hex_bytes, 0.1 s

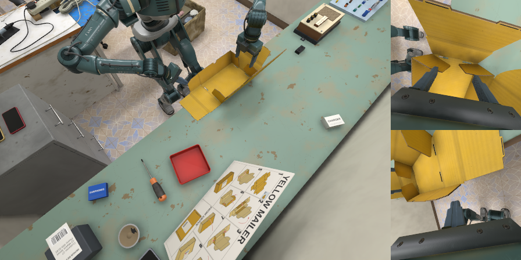R -66 740 587, 63 75 22, -57 64 -51, 0. L 233 685 678, 0 100 -2, 66 -1 -75, 82. Base. Camera 1576, -1 92 40, 100 2 0

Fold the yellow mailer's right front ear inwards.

8857F981F7F17ED80CFE98008008008008008003E2800800800
